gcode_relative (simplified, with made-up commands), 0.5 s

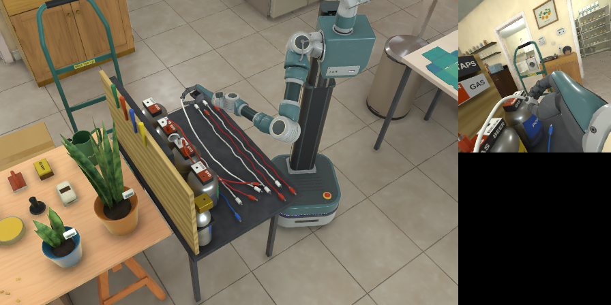R 22 -649 938, 13 -91 -38, -88 -28 37, 11, tips 13 31 124, 24 55 126, 6 58 125, -10 43 56, -22 42 51. Base. Camera 1500 -564 2334, -64 5 -77, 7 100 1

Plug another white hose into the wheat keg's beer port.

G91 G1 X32.7 Y15.7 Z11.8 A-4.1 B-19.8 C1.6 S0.0
